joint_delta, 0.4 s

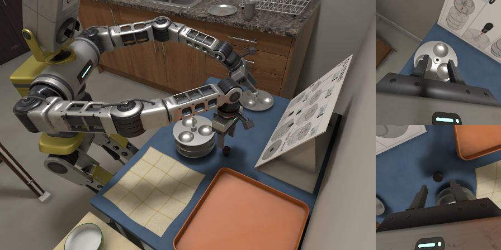R joints 93 9 -94 38 -85 90 -119, 608 -130 922, 0 0 -100, -54 -84 0, 56. L joints 93 22 -105 52 -101 44 -148, 727 180 923, 65 -8 -75, -12 -99 -1, 47. Torso joints 360. Base. Camera 578 -714 1569, -12 70 -70, 99 10 -7

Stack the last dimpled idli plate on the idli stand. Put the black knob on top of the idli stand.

R455492489481485455491488 L441447511390517455446490 B500500500
